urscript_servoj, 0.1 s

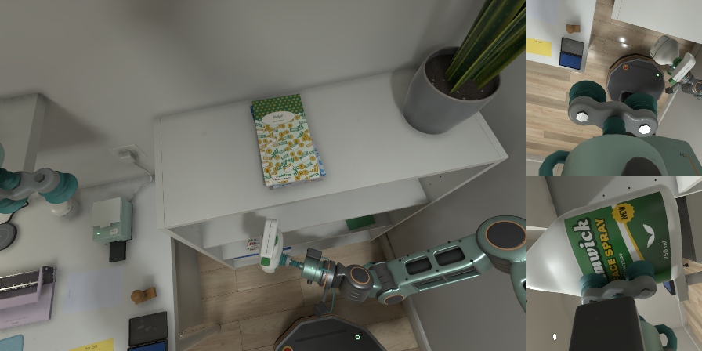R joints 73 18 53 106 -46 22 -28, 479 116 900, 49 87 -3, -2 -3 -100, 0. L joints 161 9 -11 60 -28 -100 14, 531 348 1383, 0 0 -100, 0 -100 0, 40. Torso joints 667. Camera 395 131 1620, 41 -2 -91, -19 -98 -6
servoj([1.2742, 0.3103, 0.9336, 1.8584, -0.8088, 0.3914, -0.4922]) # right
rq_move(255) # right
servoj([2.8048, 0.1548, -0.1858, 1.0516, -0.4816, -1.7493, 0.2470]) # left
rq_move(0) # left
set_torso([0.667])

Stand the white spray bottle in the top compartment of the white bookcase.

servoj([1.1892, 0.3062, 0.8895, 1.7559, -0.8707, 0.3101, -0.5160]) # right
servoj([2.8092, 0.1566, -0.1912, 1.0577, -0.4851, -1.7463, 0.2457]) # left
